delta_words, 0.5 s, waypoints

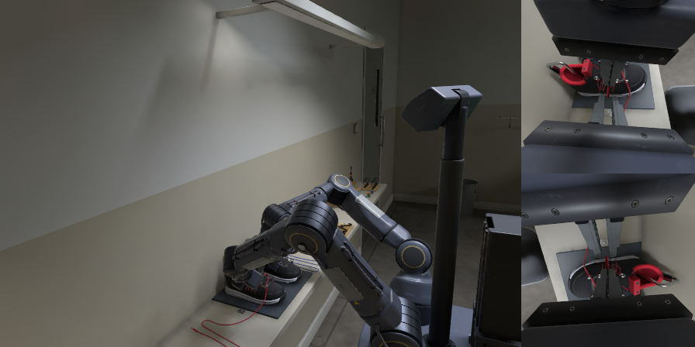R -40 597 1081, -33 94 13, -82 -35 45, 2. L -64 599 1039, 10 69 71, 82 34 -45, 12. Base. Camera 719, -1 23 97, 100 4 0

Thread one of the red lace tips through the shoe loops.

R right 0 close 2 L right 1 down 9 away 11 tipaway 0 B500500500
